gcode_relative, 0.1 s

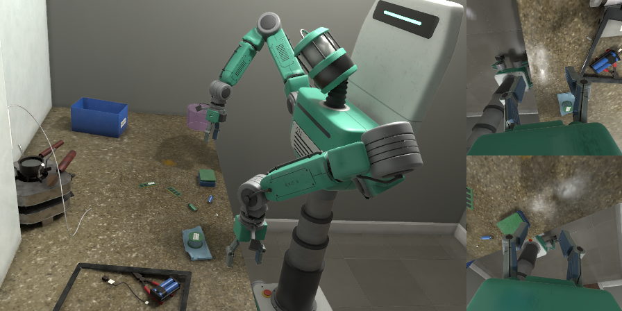R 341 -450 142, 9 9 -99, -69 -72 -13, 56. L 396 365 162, 0 0 -100, 100 7 0, 70. Base. Camera 721 1218 916, -25 -86 -44, -97 22 13

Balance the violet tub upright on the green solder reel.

T1 G91 G1 X-6.4 Y-26.7 Z2.8 A0.3 B-0.5 C-2.3 S55.9
